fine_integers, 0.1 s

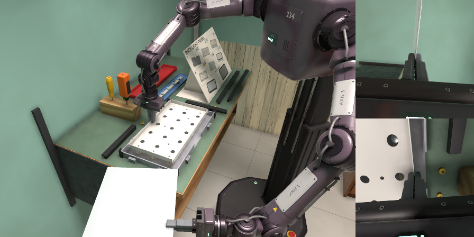R 567 -192 54, 0 0 -100, 74 -68 0, 0. L 627 336 68, 94 -34 0, 0 0 100, 1. Base. Camera 723 747 755, -23 -77 -59, -96 29 -1
56727,-19163,5387,28740,12639,-34,33,62717,33607,6849,13509,9530,9502,145,0,0,0

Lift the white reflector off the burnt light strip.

56926,-18899,9116,28765,12627,-41,0,62686,33579,6962,13438,9479,9536,0,-1,-1,0
